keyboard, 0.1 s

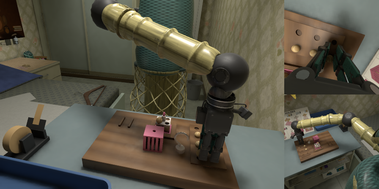R 195 345 384, 0 100 0, -23 0 -97, 20. Camera 417, 1 41 91, 100 -2 0

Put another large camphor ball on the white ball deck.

> a6 r16 w7 e3 x4
